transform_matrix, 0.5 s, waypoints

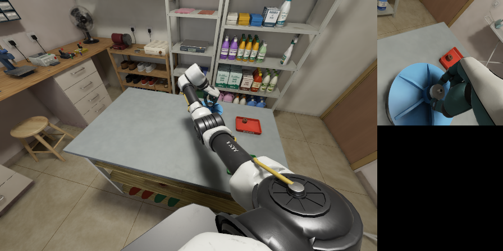R 544 -515 971, 0 0 -100, -44 -90 0, 15, tips 14 26 124, 15 67 126, 7 45 62, -10 43 56, -22 42 51. Base. Head -33 45. Camera 75 -48 1460, 57 -38 -73, -54 -84 2
matrix: 0.897 -0.443 -0.002 0.544 -0.443 -0.897 -0.004 -0.515 0.000 0.004 -1.000 0.971; gripper: 0.015; thumb: 0.014 0.026 0.124; index: 0.015 0.067 0.126; middle: 0.007 0.045 0.062; ring: -0.010 0.043 0.056; little: -0.022 0.042 0.051
base: 0.000 0.000 0.000
head: -0.576 0.784

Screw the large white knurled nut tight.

matrix: 0.900 0.436 -0.003 0.544 0.436 -0.900 -0.001 -0.517 -0.003 0.000 -1.000 0.970; gripper: 0.023; thumb: 0.014 0.021 0.124; index: 0.015 0.072 0.126; middle: 0.007 0.044 0.070; ring: -0.010 0.041 0.062; little: -0.021 0.039 0.056
